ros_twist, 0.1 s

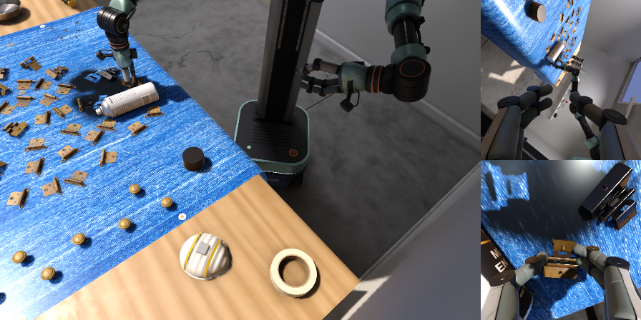R 350 -572 797, 0 0 -100, -94 -33 0, 40, tips 0 -28 146, 12 27 147, -12 31 147. L 567 2 1084, -30 -89 -34, 25 -41 88, 25, tips 0 22 145, 12 -20 147, -12 -20 147. Camera 1220 -107 1598, -59 -3 -81, -12 99 5

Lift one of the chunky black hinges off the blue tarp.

right_twist: {linear: {x: 0.000, y: 0.000, z: 0.000}, angular: {x: 0.00, y: 0.00, z: 0.00}}
right_gripper: {position: 0.024}
right_thumb: {thumb_x: 0.000, thumb_y: 0.000, thumb_z: 0.000}
right_index: {index_x: 0.000, index_y: 0.000, index_z: 0.000}
right_middle: {middle_x: 0.000, middle_y: 0.000, middle_z: 0.000}
left_twist: {linear: {x: 0.000, y: 0.000, z: 0.000}, angular: {x: 0.00, y: 0.00, z: 0.00}}
left_gripper: {position: 0.026}
left_thumb: {thumb_x: 0.000, thumb_y: 0.000, thumb_z: 0.000}
left_index: {index_x: 0.000, index_y: 0.000, index_z: 0.000}
left_middle: {middle_x: 0.000, middle_y: 0.000, middle_z: 0.000}
